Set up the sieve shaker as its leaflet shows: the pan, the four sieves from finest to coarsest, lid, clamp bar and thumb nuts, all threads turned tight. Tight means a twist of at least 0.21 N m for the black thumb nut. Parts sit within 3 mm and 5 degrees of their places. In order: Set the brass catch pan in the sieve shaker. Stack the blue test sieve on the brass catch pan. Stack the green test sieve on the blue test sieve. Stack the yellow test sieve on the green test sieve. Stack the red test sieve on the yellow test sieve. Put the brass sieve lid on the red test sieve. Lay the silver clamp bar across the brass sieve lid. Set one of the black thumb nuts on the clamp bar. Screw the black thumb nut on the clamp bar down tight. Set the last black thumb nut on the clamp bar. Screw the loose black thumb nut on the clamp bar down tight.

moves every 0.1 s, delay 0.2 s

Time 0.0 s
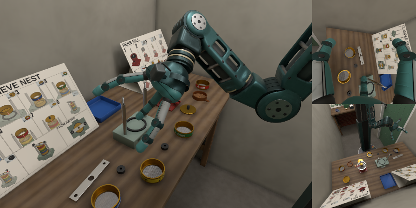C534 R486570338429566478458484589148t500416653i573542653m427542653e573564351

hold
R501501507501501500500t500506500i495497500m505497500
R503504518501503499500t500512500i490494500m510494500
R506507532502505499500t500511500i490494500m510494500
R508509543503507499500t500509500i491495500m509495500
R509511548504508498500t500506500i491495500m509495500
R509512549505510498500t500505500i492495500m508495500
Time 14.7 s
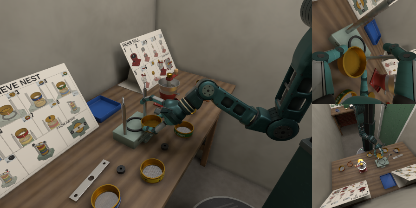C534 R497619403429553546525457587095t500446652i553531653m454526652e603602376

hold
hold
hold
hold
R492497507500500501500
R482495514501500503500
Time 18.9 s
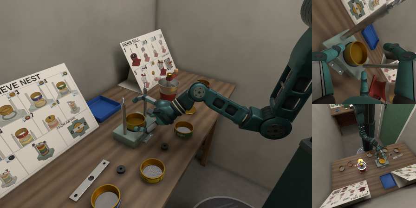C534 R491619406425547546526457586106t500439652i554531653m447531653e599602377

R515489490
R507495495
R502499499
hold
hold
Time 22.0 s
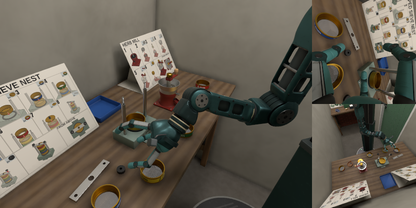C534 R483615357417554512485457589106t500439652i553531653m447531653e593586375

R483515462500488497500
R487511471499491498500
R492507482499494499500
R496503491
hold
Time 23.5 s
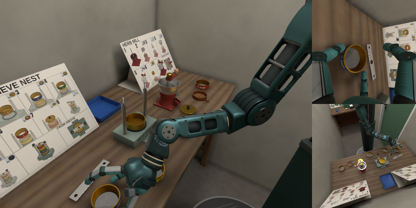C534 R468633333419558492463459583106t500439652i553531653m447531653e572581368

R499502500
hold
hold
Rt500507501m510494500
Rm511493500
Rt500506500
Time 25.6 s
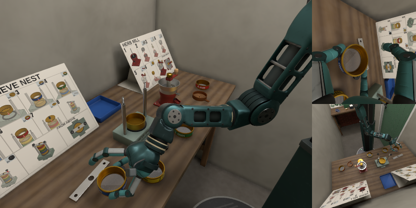C534 R471622342419558500471459587096t500441651i553531653m458524652e578583371

R524487542500512500500
R523487542501512500500
R522488542501513500500
R522490543500513500500
R521493545500513500500
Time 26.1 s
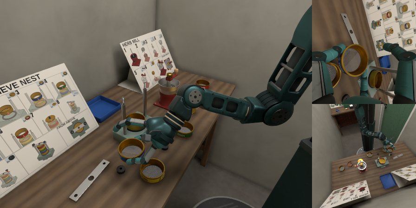C534 R483615366420558517490459591096t500441651i553531653m458524652e593586375

R518496545501513500500
R516499545501513500500
R514501543500512500500
R510502535500509500500
R506502524500507500500
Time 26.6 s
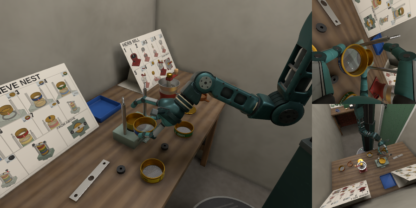C534 R493611391426558536512459590096t500441651i553531653m458524652e601587376

R503501512
R501500504
hold
hold
hold
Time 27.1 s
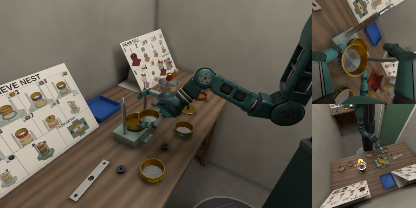C534 R496612403430558543521459589096t500441651i553531653m458524652e602587376

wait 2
R492501507500500501500
R483502514499500502500
R476502520498500502500
R474503521498500502500
R478504518
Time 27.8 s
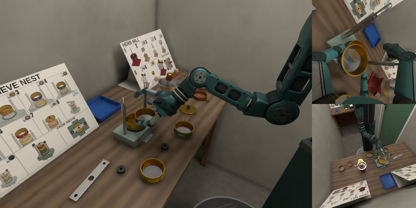C534 R491613406429557542522461589096t500441651i553531653m458524652e598587377

R485504513499500501500
R492503507
R497503502
R499502500
hold
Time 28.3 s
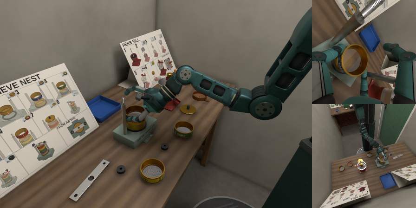C534 R482615413428557541522463590096t500441651i553531653m458524652e588585381

hold
R501501500
R501502500
R501504500
R500504499
R500505499
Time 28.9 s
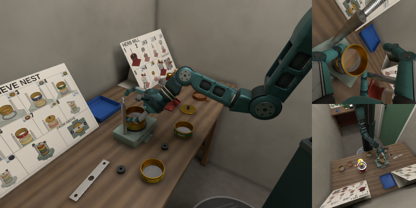C534 R482616413428556541522463590096t500441651i553531653m458524652e588585381

R500505500
hold
hold
hold
Rt500505500m500500501
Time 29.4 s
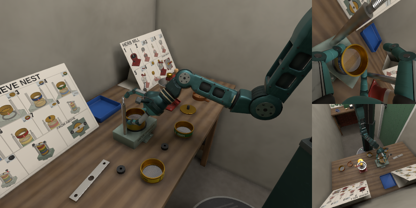C534 R482618413428556541522463590096t500441651i553531653m458524652e588585381

Rt500501500m500500501
Rt500499500i501501500m499500500
Rt500498500i502501500m500500499
Rt500498500i503502500m499501499
Rt500497500i503502500m498501500
Rt500496500m497502500
Rt500498500i500500499m497502500
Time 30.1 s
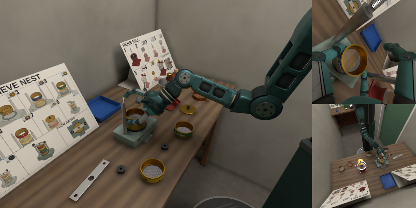C534 R482618413428556541522463590101t500438651i555532653m456525652e588585381

R504499497t500501501i499499500m492504500
R511497493t500503501i498499500
R517494489i497498500
R521491486
R526488483
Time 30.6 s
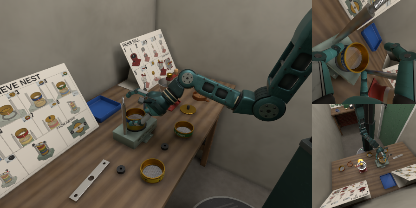C534 R485617411428557541522463590107t500437652i555532653m448530652e591586380

R532483481
R537486484500498500500
R543495492500494499500
R546506501501491498500
R546514508501490497500
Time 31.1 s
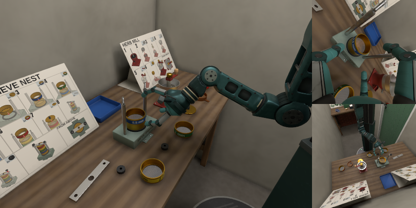C534 R502611403428557539520463591106t500438652i553531653m448530652e606587375

R546519511501489497500
R545520511501488497500
R543519511501489497500
R541518510500490497500
R534515509500491498500
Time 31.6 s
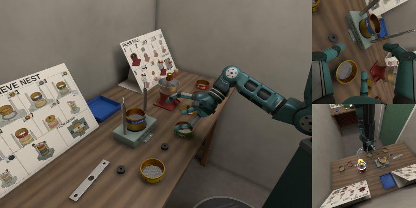C534 R527619408423559525499461592106t500438652i553531653m448530652e616585363

R524511506500494498500
R514506504500497498500
R505503502
R501501501
hold
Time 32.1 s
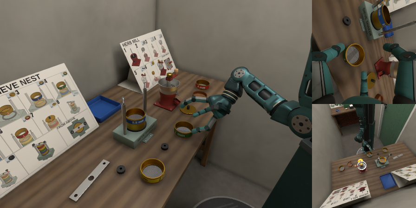C534 R540624411423561516487461591106t500438652i553531653m447530652e611585358

hold
hold
R495508503
R489516505501500500500
R486520505
R487520505
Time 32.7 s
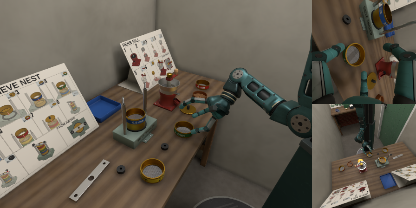C534 R539627412423562516487461591106t500438652i553531653m447530652e610585359

R489517504
R491513502
R495507501
hold
hold
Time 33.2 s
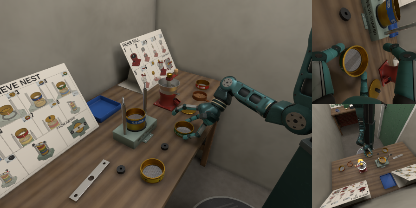C534 R533635414423561516487460591106t500438652i553531653m447530652e609586364

hold
Rt500508500m511494500
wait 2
Rt500505500m508496500
Rt500509500m511494500
Rt500513499m515492499
Rt500516498m516491498
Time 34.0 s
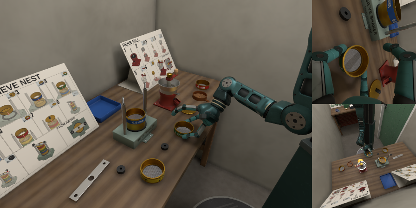C534 R533636414423562516487460591097t500443652i553531653m455526653e609586365

Rt500518498m517490498
Rt500519498
hold
hold
R499489500
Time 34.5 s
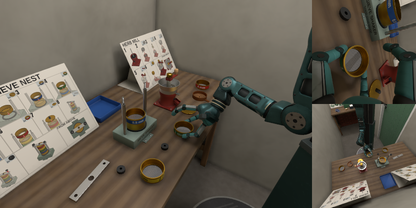C534 R533636414423562516487460591096t500446652i553531653m454527653e609586365

R496477499500501500500
R488468496500504500500
R478465493500506500500
R468467490500509500500
R461471489500512500500
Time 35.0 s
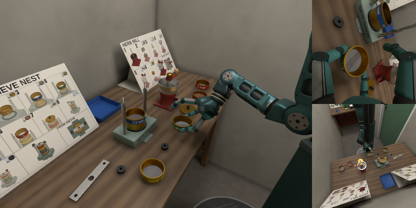C534 R529625413424562519491460591096t500446652i553531653m454527653e610586364

R458474487500513501500
R457475487500512501500
R459476488500512501500
R461478489500511501500
R469487492500507500500
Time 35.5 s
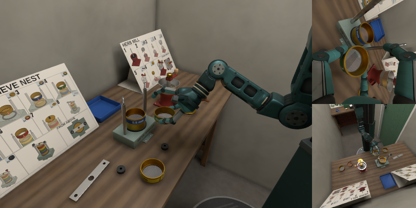C534 R508610406430562536511460591096t500446652i553531653m454527653e609586372

R477496496500503500500
R488499499
hold
hold
hold
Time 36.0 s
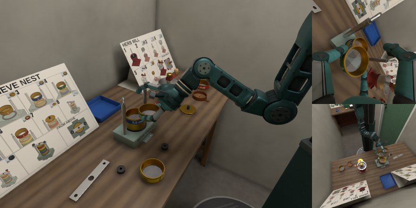C534 R496606403433561542519459589096t500446652i553531653m454527653e597587377

hold
hold
hold
R491500506
R482501512
R475502516501500501500
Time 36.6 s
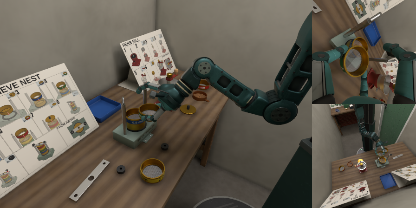C534 R495606403433561542519459589096t500446652i553531653m454527653e597587377

R473503518
R477504515501500500500
R484504511501500500500
R492504506
R497503502
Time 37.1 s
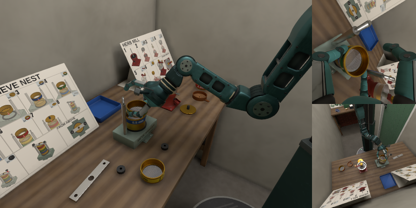C534 R483608411433560543519458589096t500446652i553531653m454527653e586585381

R500502500
hold
hold
R500501500
R501503499
R501504499
